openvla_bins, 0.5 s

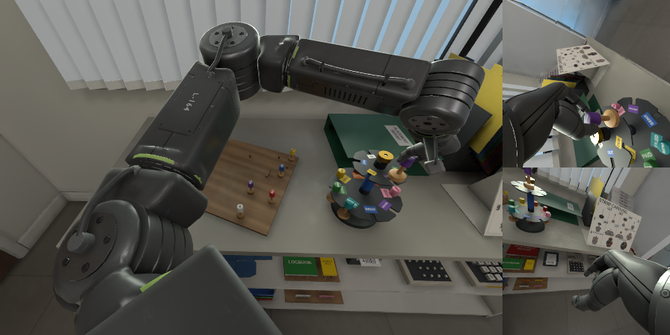R 477 295 200, -22 58 79, 56 -58 59, 26, tips 13 13 104, 13 66 106, 5 37 62, -8 34 56, -18 33 50. L 330 -19 429, -3 35 94, -100 4 -4, 10, tips 12 -21 105, 13 -51 106, 5 -37 56, -8 -34 50, -18 -34 46. Base. Head 49 45. Camera 554, 0 -71 -70

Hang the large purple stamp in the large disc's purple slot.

128 128 128 128 128 128 80 128 128 128 128 128 128 128 128 128 128 128 128 128 128 128 183 189 145 128 126 126 0 128 128 128 128 128 128 128 128 128 128 128 128 128 128 128 128 128 128 128 128
